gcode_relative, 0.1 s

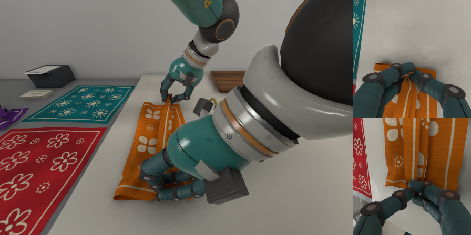R 285 23 830, 6 53 -85, 8 -85 -52, 0, tips 0 -4 144, 12 2 145, -12 5 145. L 554 20 830, 27 42 -87, 10 -91 -40, 0, tips 0 5 144, 12 -4 145, -12 -5 146. Base. Head 0 38. Camera 194 0 1036, 79 0 -61, 0 -100 0

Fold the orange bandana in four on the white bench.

T1 G91 G1 X-0.4 Y1.4 Z6.0 A-0.8 B-0.1 C-0.3 S0.0
T2 G91 G1 X-0.1 Y3.5 Z5.7 A-0.7 B0.8 C0.0 S0.0
